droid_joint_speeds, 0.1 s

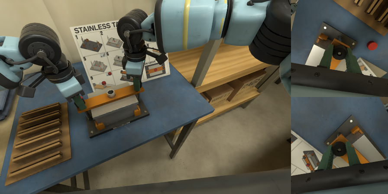R joints 131 8 -108 77 -70 79 167, 534 -8 122, 0 0 -100, -98 21 0, 30. L joints 116 45 -87 112 -87 94 -166, 462 195 122, 0 0 -100, 80 60 0, 30. Torso joints 428. Base. Head -5 50. Camera 179 -7 467, 64 -6 -77, -9 -100 0

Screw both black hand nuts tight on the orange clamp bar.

[0.00, 0.00, 0.00, 0.00, 0.00, 0.00, 0.00, 1.00, 0.00, 0.00, 0.00, 0.00, 0.00, 0.00, 0.00, 1.00, 0.000, 0.000, 0.000, 0.00, 0.00, 0.00]
